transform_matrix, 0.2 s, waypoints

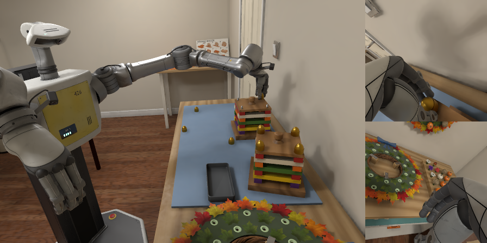R 545 -342 260, 0 0 -100, 98 -17 0, 30, tips 15 28 134, 25 73 135, 7 74 135, -11 74 132. L 732 577 172, 1 -1 -100, -12 -99 1, 21, tips 15 -31 134, 25 -69 136, 7 -69 136, -12 -68 132. Base. Camera 928 -536 558, -45 79 -42, 88 47 -8
right matrix: 0.175 0.985 0.001 0.545 0.985 -0.175 -0.004 -0.342 -0.004 0.002 -1.000 0.260; gripper: 0.030; thumb: 0.015 0.028 0.134; index: 0.025 0.073 0.135; middle: 0.007 0.074 0.135; ring: -0.011 0.074 0.132
left matrix: 0.992 -0.124 0.008 0.732 -0.124 -0.992 -0.009 0.577 0.009 0.008 -1.000 0.172; gripper: 0.021; thumb: 0.015 -0.031 0.134; index: 0.025 -0.069 0.136; middle: 0.007 -0.069 0.136; ring: -0.012 -0.068 0.132
base: 0.000 0.000 0.000

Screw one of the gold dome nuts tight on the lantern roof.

right matrix: 0.174 0.985 0.001 0.544 0.985 -0.174 -0.003 -0.341 -0.003 0.001 -1.000 0.260
left matrix: 0.994 -0.113 0.001 0.731 -0.113 -0.994 0.000 0.577 0.001 0.000 -1.000 0.172; gripper: 0.005; thumb: 0.016 -0.040 0.131; index: 0.024 -0.063 0.134; middle: 0.007 -0.067 0.134; ring: -0.012 -0.063 0.132
